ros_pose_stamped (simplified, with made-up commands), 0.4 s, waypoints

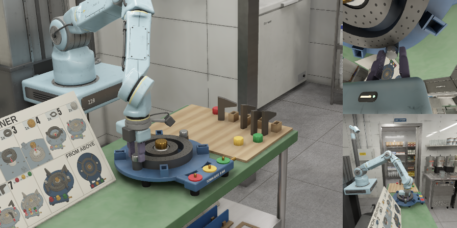R 592 -262 78, 0 0 -100, 98 -19 0, 33. Base. Camera 1540 -1277 746, -59 72 -37, 78 62 -4
pose: {position: {x: 0.5916, y: -0.2621, z: 0.0780}, orientation: {x: 0.773, y: 0.635, z: -0.002, w: 0.001}}
gripper: {position: 0.0326}
base: {forward: 0.0000, left: 0.0000, turn_left: 0.000}

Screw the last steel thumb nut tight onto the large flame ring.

pose: {position: {x: 0.5881, y: -0.2488, z: 0.0776}, orientation: {x: 0.453, y: 0.891, z: -0.002, w: 0.000}}
gripper: {position: 0.0320}
base: {forward: 0.0001, left: -0.0003, turn_left: 0.000}
